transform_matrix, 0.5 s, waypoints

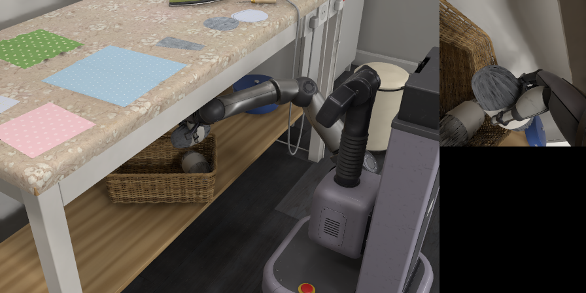R 570 -1 201, 19 -24 -95, 92 -29 25, 60, tips 12 2 106, 17 73 106, 4 76 105, -10 77 102. Camera -253 1091 1060, 45 -70 -56, -84 -54 0
matrix: 0.333 0.924 0.187 0.570 0.928 -0.286 -0.240 -0.001 -0.169 0.254 -0.952 0.201; gripper: 0.060; thumb: 0.012 0.002 0.106; index: 0.017 0.073 0.106; middle: 0.004 0.076 0.105; ring: -0.010 0.077 0.102

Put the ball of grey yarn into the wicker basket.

matrix: 0.397 0.906 0.143 0.596 0.902 -0.357 -0.242 0.069 -0.168 0.225 -0.960 0.202; gripper: 0.044; thumb: 0.012 0.012 0.106; index: 0.017 0.066 0.106; middle: 0.004 0.071 0.105; ring: -0.011 0.073 0.102
